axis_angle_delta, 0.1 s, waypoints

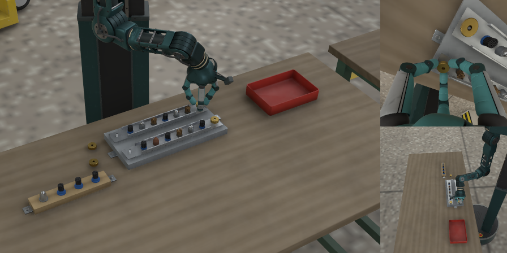R 203 266 46, -1 -1 -100, 43 -90 0, 25, tips 0 -21 152, 18 10 152, -18 10 152. Base. Camera 1784 60 1229, -77 9 -63, 8 100 4

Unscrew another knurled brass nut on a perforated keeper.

position: 0.0 0.1 0.0; rotation: 0.01 -0.02 -1.00 27.5; gripper: 2.8; thumb: 0.0 -0.2 0.0; index: 0.0 0.0 0.0; middle: -0.1 0.1 0.0
